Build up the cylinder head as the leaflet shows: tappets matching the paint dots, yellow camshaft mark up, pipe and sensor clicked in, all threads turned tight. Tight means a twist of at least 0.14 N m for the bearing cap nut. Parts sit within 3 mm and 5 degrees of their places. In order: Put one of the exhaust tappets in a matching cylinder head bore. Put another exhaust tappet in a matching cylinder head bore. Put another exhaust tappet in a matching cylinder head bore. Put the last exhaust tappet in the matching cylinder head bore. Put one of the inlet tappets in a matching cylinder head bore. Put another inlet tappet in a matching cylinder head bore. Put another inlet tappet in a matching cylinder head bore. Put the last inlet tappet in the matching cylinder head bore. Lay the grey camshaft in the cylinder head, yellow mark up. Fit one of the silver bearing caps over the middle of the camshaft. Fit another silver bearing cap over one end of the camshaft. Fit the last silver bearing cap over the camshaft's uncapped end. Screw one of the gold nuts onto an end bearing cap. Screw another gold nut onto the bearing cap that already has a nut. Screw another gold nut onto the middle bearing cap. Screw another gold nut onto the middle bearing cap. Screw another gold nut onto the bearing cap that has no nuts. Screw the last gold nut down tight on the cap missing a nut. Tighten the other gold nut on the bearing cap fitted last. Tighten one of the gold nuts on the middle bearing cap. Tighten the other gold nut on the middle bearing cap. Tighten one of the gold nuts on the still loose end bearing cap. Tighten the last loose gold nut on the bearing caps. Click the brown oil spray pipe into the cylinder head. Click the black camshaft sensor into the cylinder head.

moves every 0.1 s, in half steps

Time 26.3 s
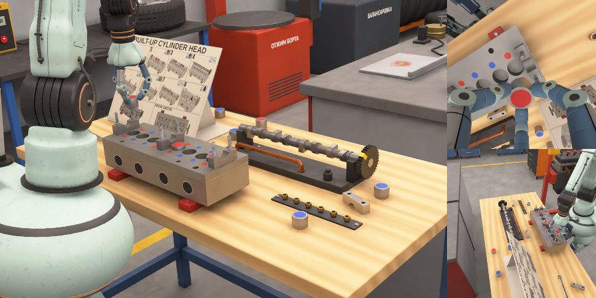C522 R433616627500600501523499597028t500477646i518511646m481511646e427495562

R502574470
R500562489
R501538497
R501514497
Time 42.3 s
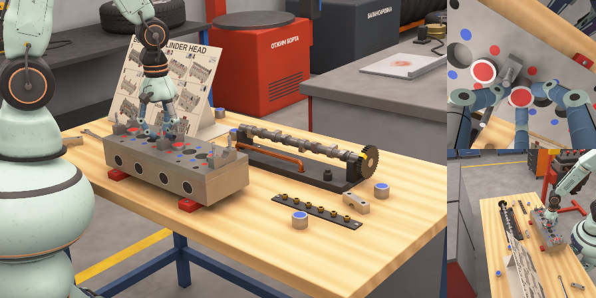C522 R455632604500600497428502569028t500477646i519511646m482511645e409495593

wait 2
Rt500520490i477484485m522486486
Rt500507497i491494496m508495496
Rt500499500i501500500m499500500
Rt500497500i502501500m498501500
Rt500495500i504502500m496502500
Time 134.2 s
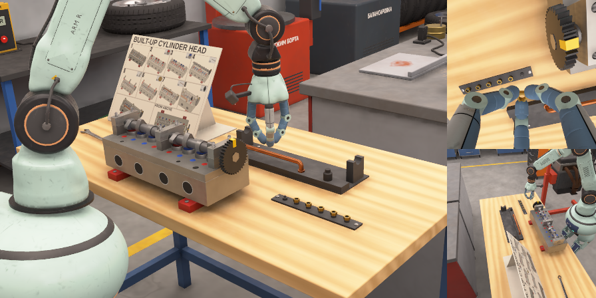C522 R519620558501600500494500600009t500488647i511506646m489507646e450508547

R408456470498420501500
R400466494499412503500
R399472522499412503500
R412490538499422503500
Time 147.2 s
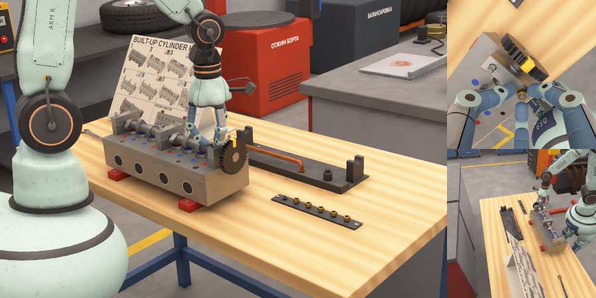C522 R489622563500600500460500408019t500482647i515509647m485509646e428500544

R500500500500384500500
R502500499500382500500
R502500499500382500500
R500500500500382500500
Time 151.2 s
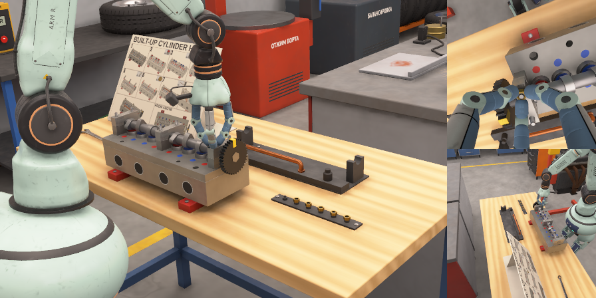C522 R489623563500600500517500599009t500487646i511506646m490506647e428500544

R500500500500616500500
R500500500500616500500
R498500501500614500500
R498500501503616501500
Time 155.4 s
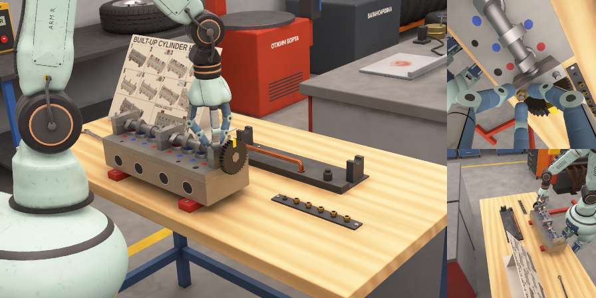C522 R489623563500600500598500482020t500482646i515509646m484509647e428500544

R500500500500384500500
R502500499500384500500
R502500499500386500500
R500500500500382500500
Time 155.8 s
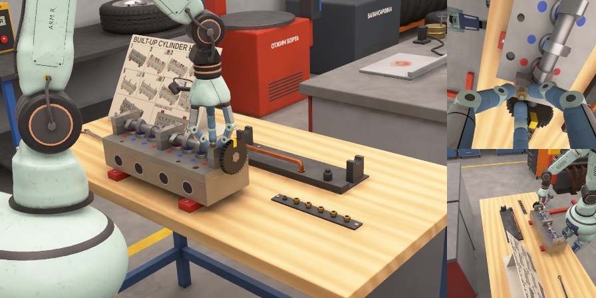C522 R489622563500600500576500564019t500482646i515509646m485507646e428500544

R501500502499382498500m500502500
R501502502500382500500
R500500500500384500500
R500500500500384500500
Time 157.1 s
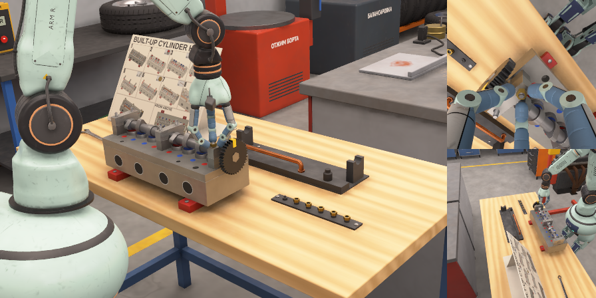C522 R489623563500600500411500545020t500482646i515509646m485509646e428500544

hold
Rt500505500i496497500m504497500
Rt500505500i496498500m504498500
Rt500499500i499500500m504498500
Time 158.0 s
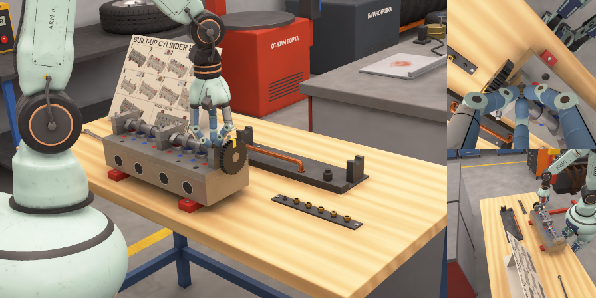C522 R489622563500600500419500559006t500488646i511506646m491506645e428500544

R500502500500606500500t500505497i493496496m504497498
R500504500501614502500
R500506500501618502500t500504498
R500506500500620500500i494498498m505497498
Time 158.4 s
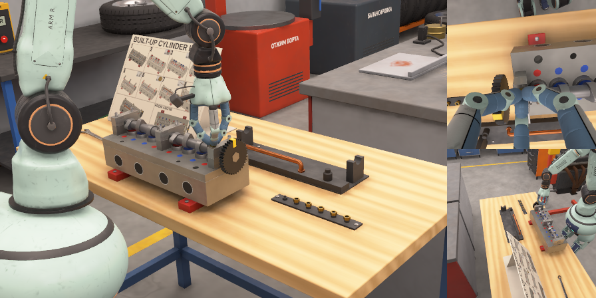C522 R489622563500600500492500600001t500493644i508504645m492505645e428500543

R500506500500618500500t500503499i493497497m506496497
R500506500501618502500i492497496m507496496
R500506500501618502500t500504498i492496495m508496495
R500506500500618500500t500505498i491495495m510495495
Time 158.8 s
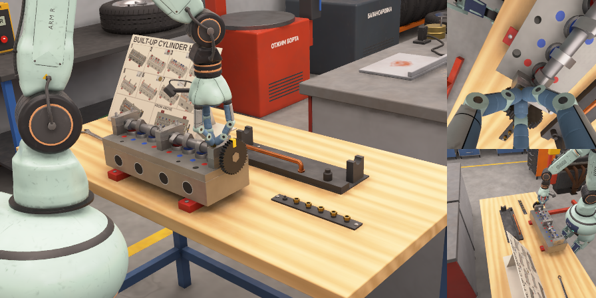C522 R489622563500600500572500569000t500493644i507504645m492504645e428500543

R500506500500616500500t500506497i490495494m511495494
R499506498500618500500
R499506498501620502500
R498508501501620502500
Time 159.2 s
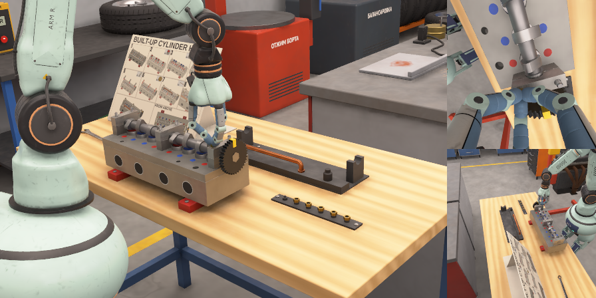C522 R489622563500600500599500487000t500493644i507504645m492504645e428500543

R498508501500618500500
R498508501500618500500
R498508501500616500500
R498508501500616500500
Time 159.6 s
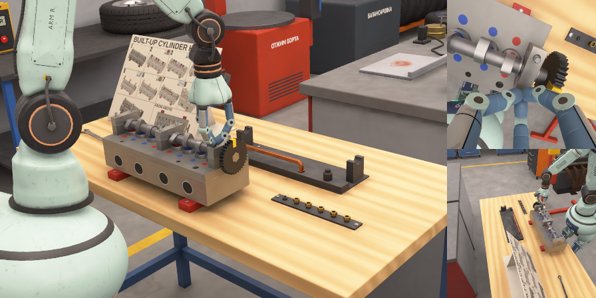C522 R489622563500600500553500415000t500493644i507504645m492504645e428500543

R498508501500618500500
R498508501503620501500
R499508503503616501500
R499508503500616500500
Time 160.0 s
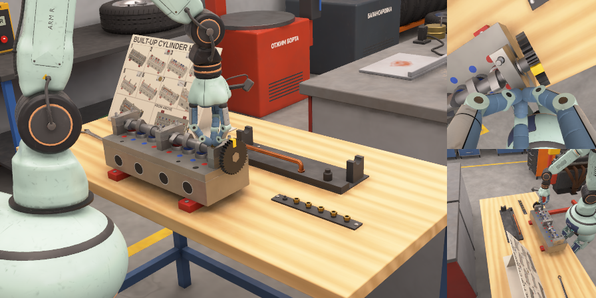C522 R489622563500600500467500406000t500493644i507504645m492504645e428500543

R499508503500620500500
R499508503501618502500
R501508502501590502500
R501508502500544500500
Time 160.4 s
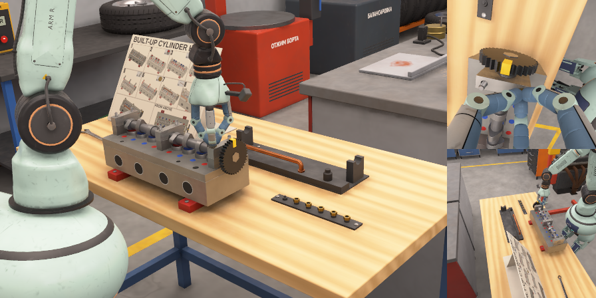C522 R489622563500600500412500452000t500493644i507504645m492504645e428500543

hold
hold
R501500502
hold
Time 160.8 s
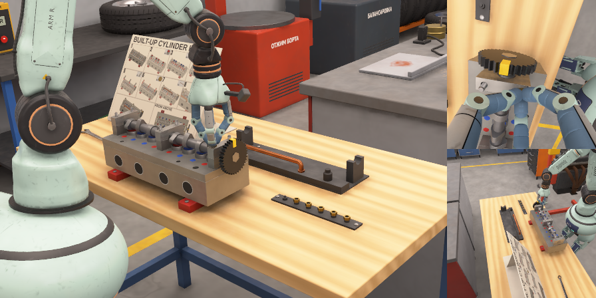C522 R489622563500600500411500454000t500494644i507505645m493504645e427500543

hold
R500502500
R500500500
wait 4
Rt500503499i492495495m508495495
Rt500496501i499499498m501499498
Rt500489503i507503501m493504501
Rt500488503i509505502m491505502
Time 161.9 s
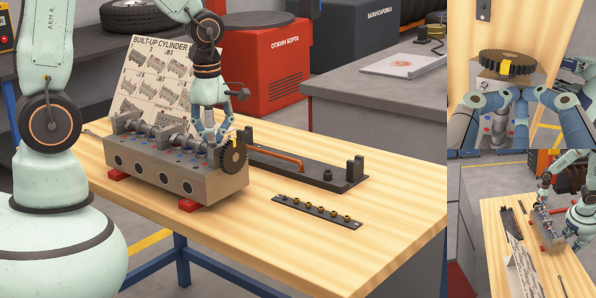C522 R489622563500600500411500454009t500487646i510506645m490506645e427500543

Rt500491502i509505502m491505502
Ri504503501m495503501
Rt500499500
hold
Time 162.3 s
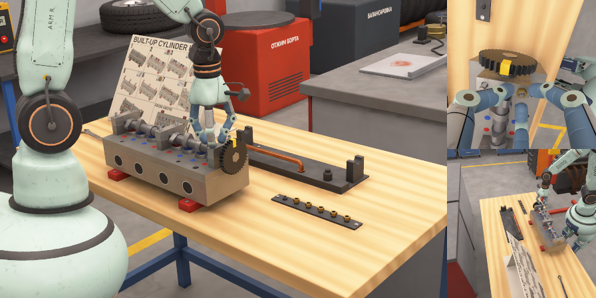C522 R489622563500600500411500454022t500481647i516510647m483510647e427500543

R500488500
R500470500
R513452500500486500500
R531438497500462500500
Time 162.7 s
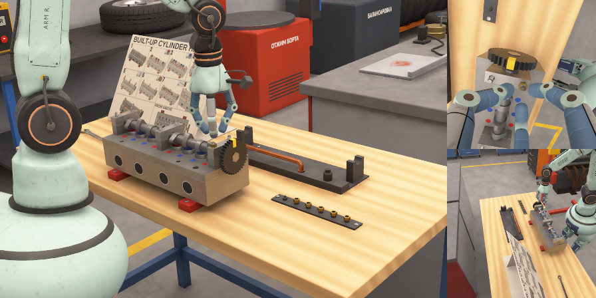C522 R491614563500600500415500447022t500481647i516510647m483510647e424499542

R554460495500434500500
R578504491498408501500
R590538491498394501500
R595550491500388500500
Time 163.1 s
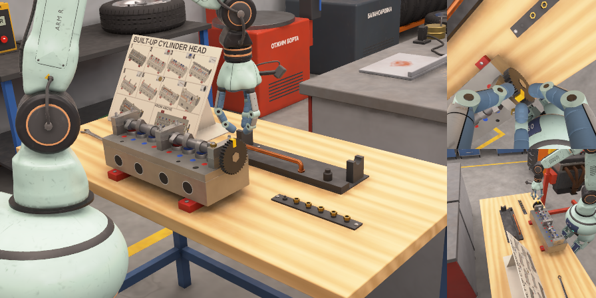C522 R508616561499600500470500404022t500481647i516510647m483510647e435502545

R590554491502390499500
R590558489501390497500
R584570491501396497500
R576584493499408498500
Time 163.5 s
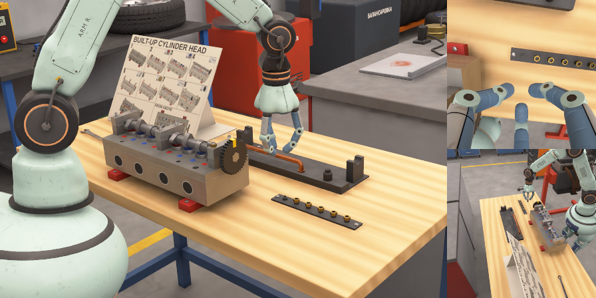C522 R527630559498600500548501412022t500481647i516510647m483510647e457512548

R559592493499430498500
R537592495501456497500
R518578498501476497500
R506560500501490497500
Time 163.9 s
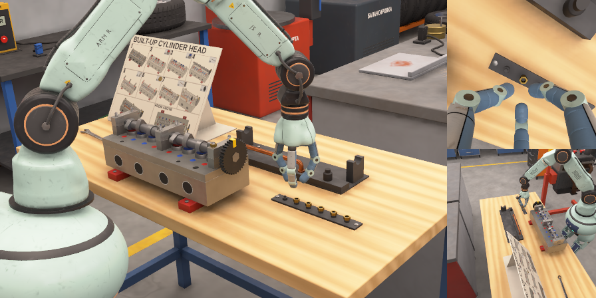C522 R534648558498600500572501431022t500481647i516510647m483510647e472523550

R503536501
hold
R498502501
hold
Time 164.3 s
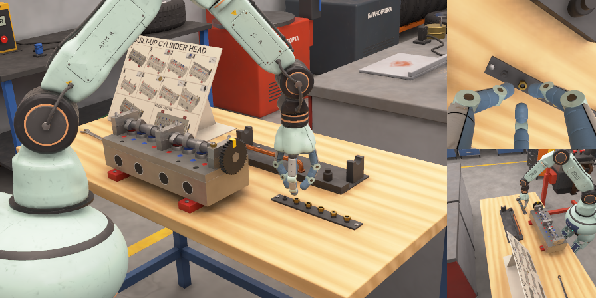C522 R534651558499600500572501431022t500481647i516510647m483510647e474525550

Rt500501500i499499500m501499500
R500512500t500503499i497498499m503498499
R501528497499500498500t500507497i492495496m508495496
R501534497t500501500i501500500m501500500
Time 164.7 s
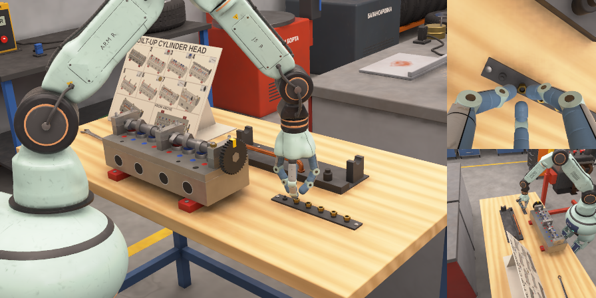C522 R534655558500600500572500431012t500485645i511507644m488507645e475527551

R499532498t500498501i503501501m498501501
R500522500
hold
hold
hold
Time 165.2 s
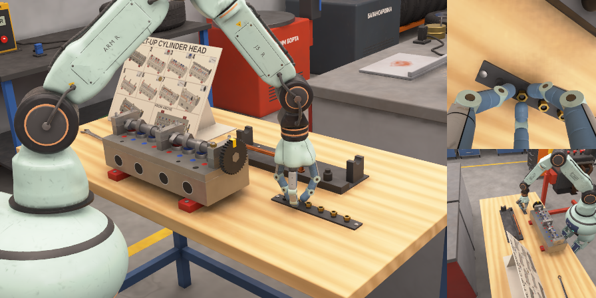C522 R534659558500600500572500431019t500482646i515509646m485509646e477529551

Rt500501500
Rt500505500i496498500m504498500
hold
R500498500t500505500
Rt500501500i499500500m501500500
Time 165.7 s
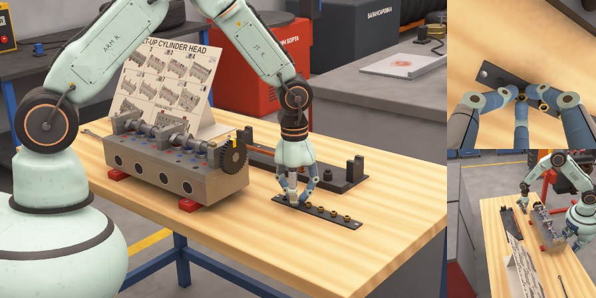C522 R534659558500600500572500431012t500487647i513507646m488507646e477529551

Rt500503498i496498498m504498498
Rt500505497i493496496m507496496
hold
Rm506496497
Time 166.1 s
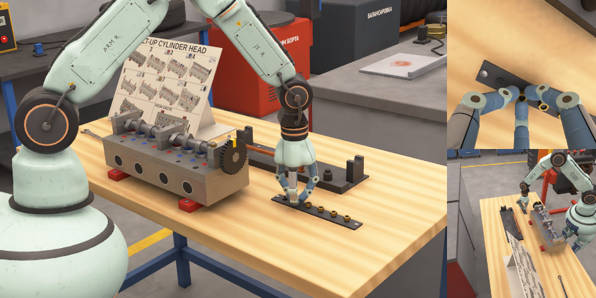C522 R534659558500600500572500431009t500488646i511507646m489507646e477529551

R500486500i495497498
R500464500
R496438501500492500500
R490414502500480500500
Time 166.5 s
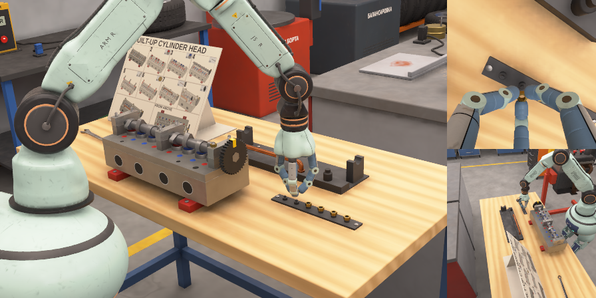C522 R534651558500600500574500433009t500488646i511507646m489506646e473525550

R481404507500454500500
R470408511498422501500
R462430514498402501500
R459452517498392501500
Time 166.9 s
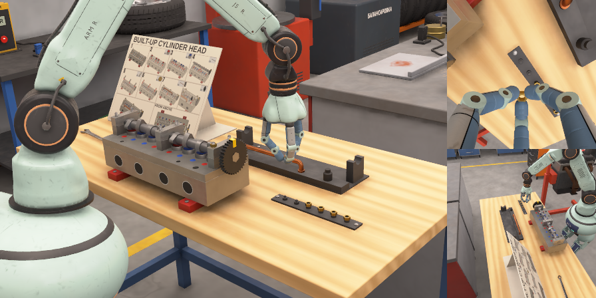C522 R528632560501600500598499479009t500488646i511507646m489506646e460514549

R459468517499390503500
R461472516499390503500
R459472517500388500500
R459474517500388500500
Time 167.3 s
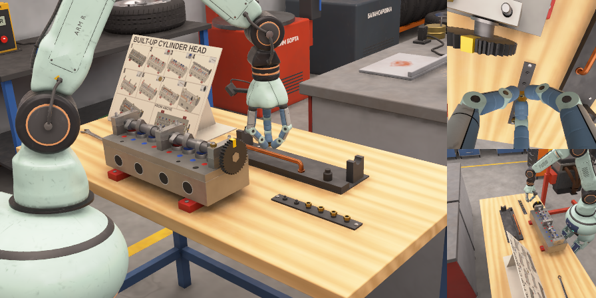C522 R519625564501600500580499560009t500488646i511507646m489506646e451509549

R459474517498390501500i494496497m505497498
R459474517498392501500
R459472517499388503500
R461472514499390503500
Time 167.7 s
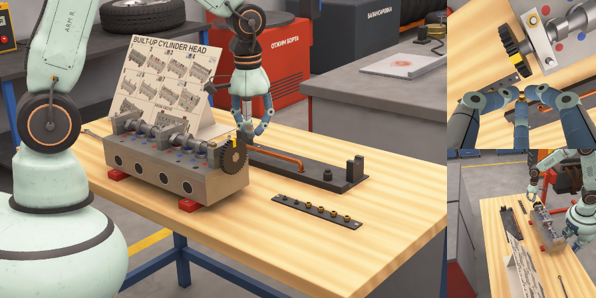C522 R510619568500600500508500600009t500488646i511506646m489506646e442505548

R461472514500390500500
R459474517500388500500
R461484516500394500500
R465500515500404500500
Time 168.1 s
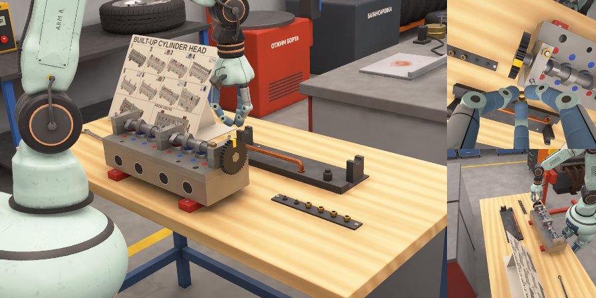C522 R501614571501600500432500574009t500488646i511506646m489506646e433502546

R474518511498430501500
R489532504498466501500
R496530501501490502500
R500514500
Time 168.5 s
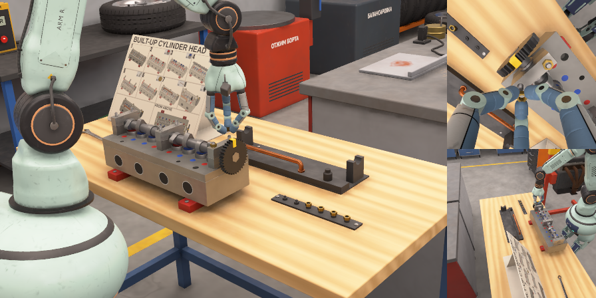C522 R498619573500600500412500547009t500488646i511506646m489506646e434502547

hold
hold
Rt500504499m506497497
R504506499
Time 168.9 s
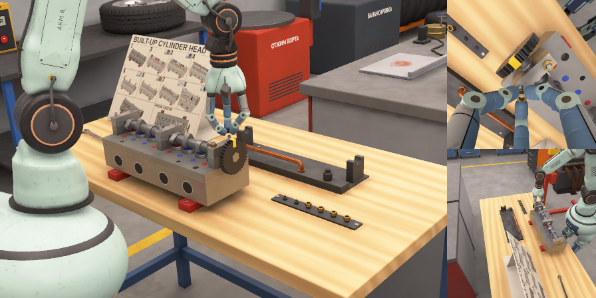C522 R498619573500600500412500548009t500488646i511506646m489506646e434502547

R506512498
R504512499
R500510500
R500510500
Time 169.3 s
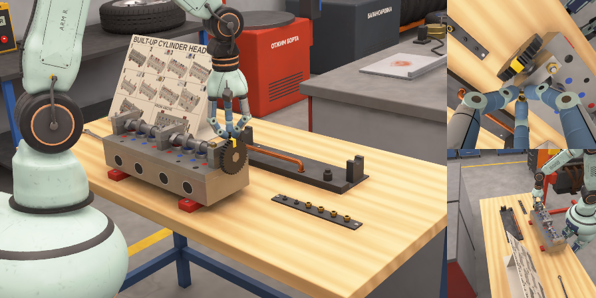C522 R498622572500600500412500548009t500488646i511506646m489506646e436503548

R500510500
R500506500499514498500
R502502499499532498500
R502500499500554500500
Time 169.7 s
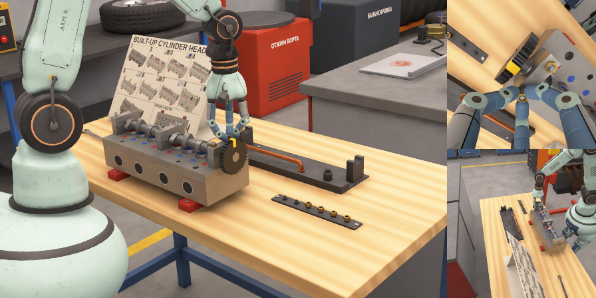C522 R498623572501600500418501558009t500489646i512506646m489507646e436503548

R502502499501572502500i494497497m505495497
R500502500500592500500
R500500500500608500500
R502500499502612499500i493498497
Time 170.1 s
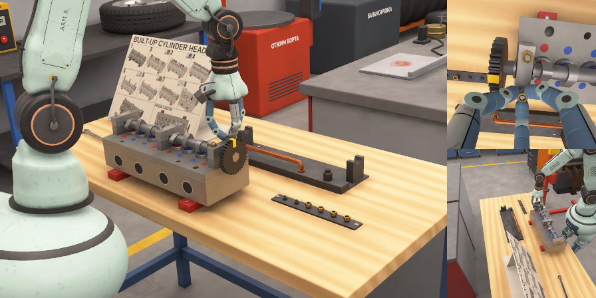C522 R498623572500600499472501596009t500488646i512506646m489507646e436503548

R502502499502614499500
R502502499500616500500
R502502499501614502500
R502500499503612501500
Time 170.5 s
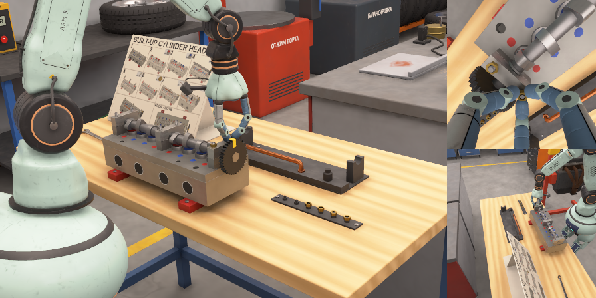C522 R498623572500600500555500584009t500488646i512506646m490506646e436503548

R502500499502614499500
R502500499500616500500
R503500501500614500500i491499497m503496498
R503500501500614500500
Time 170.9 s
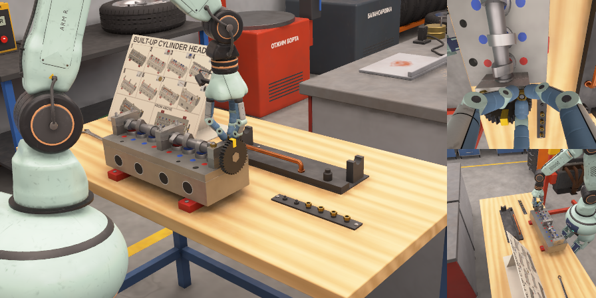C522 R498623572500600500599500512009t500487647i512506646m490506646e436503548

R502500499502614499500
R502500499502614499500i494498497
R502500499500614500500
R502500499500614500500
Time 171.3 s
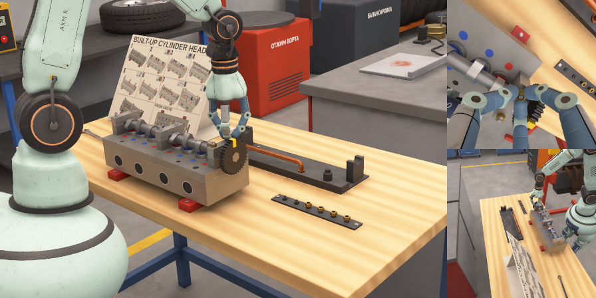C522 R498623572500600500573500432009t500487647i511506646m489505646e436503548

R502500499500614500500
R502500499500612500500
R502500499500614500500
R502500499500614500500t500506497i496498498
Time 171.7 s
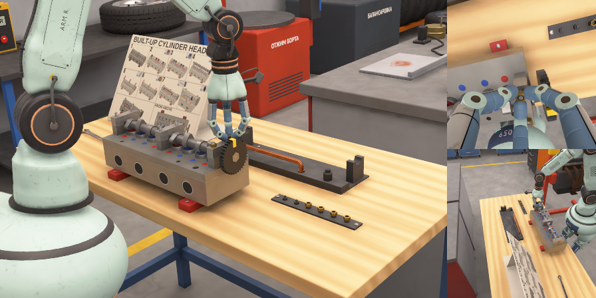C522 R498623572500600500496500400010t500486647i510506646m488505646e436503548

R502500499500614500500
R502500499500614500500
R502498499500606500500
R502498499500566500500i497497498m506497497
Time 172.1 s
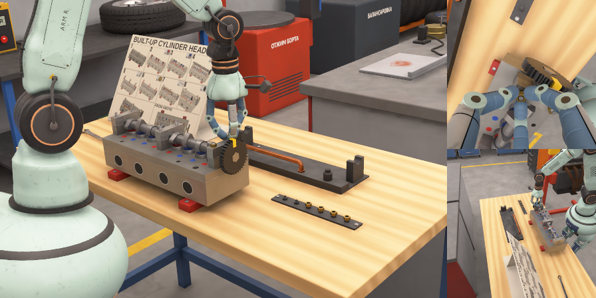C522 R498623572500600500423500437009t500488647i510506646m488506646e436503548

R502500499499524498500
hold
R500500500500500500500
Rt500504498i498497498m505497497
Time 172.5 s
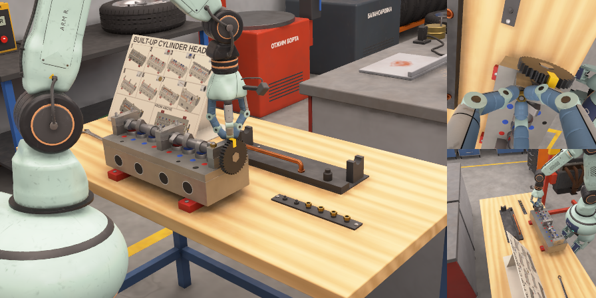C522 R498623572500600500416500446009t500488646i510506646m488507646e436503548

Rt500501499i499499499m501499499
Rt500499500i501501500m499501500
Rt500497500i502502500m497502500
Rt500496500i503502500m497502500
hold
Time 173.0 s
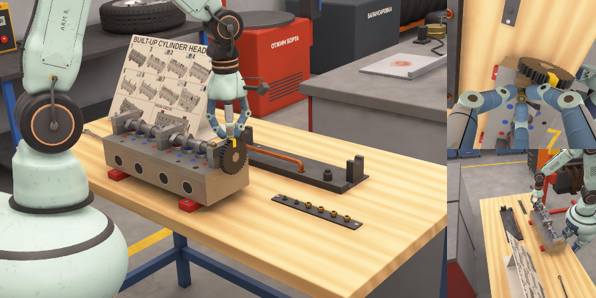C522 R498623572500600500416500445016t500484646i513508646m485509646e436503548

Rt500497500m499500500
Ri502501501
R500500500500492500500
R500500500500450500500
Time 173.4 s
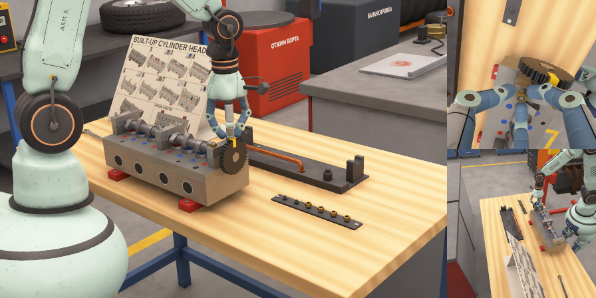C522 R498623572500600500421500439019t500482646i514509646m484509646e436503548

R500498500500406500500
R502500499500388500500
R502502499500384500500i503500501
R500500500500384500500
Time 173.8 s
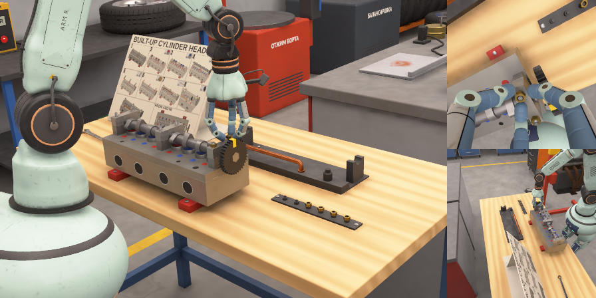C522 R499623572500600500493500400019t500482646i515509646m484509646e436503548

R500500500500382500500i501500500
R500500500500386500500
R500500500500384500500
R500500500500384500500
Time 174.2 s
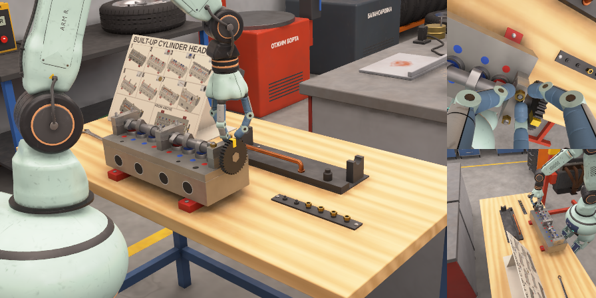C522 R498623572500600500573500432020t500482646i515509646m484509646e436503548

R500500500500384500500
R500500500500382500500
R500500500500384500500m500501500
R502502499500382500500m499503501
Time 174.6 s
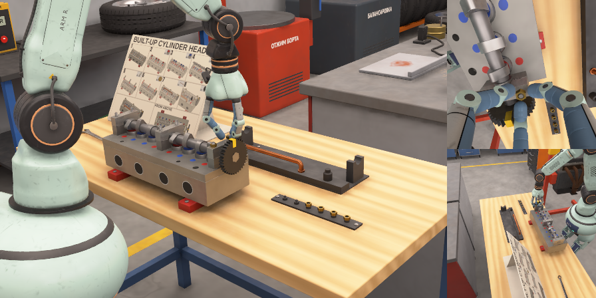C522 R498623572500600500599500514019t500482646i515509646m485508646e436503548

R502502499500384500500
R500500500499384498500
R498500501499382498500
R498500501498384501500
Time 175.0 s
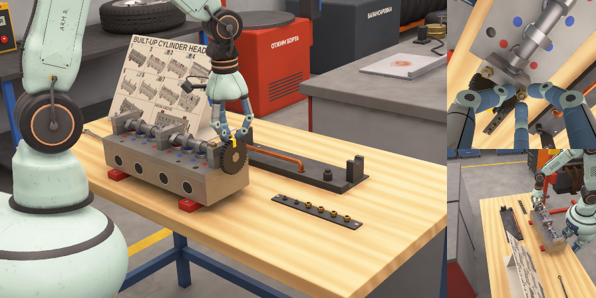C522 R498623572501600500552500586020t500482646i515509646m484509646e436503548

R500500500498382501500
R502500499500382500500
R499500498500384500500
R500500500499384498500
